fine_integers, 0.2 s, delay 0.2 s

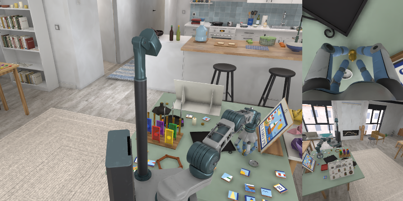R 624 393 833, 0 0 -100, 95 -31 0, 38, tips 0 -28 157, 28 0 157, 0 29 158, -28 0 157. Base. Camera -118 -707 1801, 10 89 -45, 99 -12 0
62446,39334,83332,25456,18395,-28,3801,0,-2848,15715,2835,0,15706,0,2854,15756,-2842,0,15748,0,0,0

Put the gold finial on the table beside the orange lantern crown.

62475,39357,82308,25454,18406,14,3788,0,-2868,15722,2867,0,15717,0,2839,15686,-2825,0,15712,1,0,-3
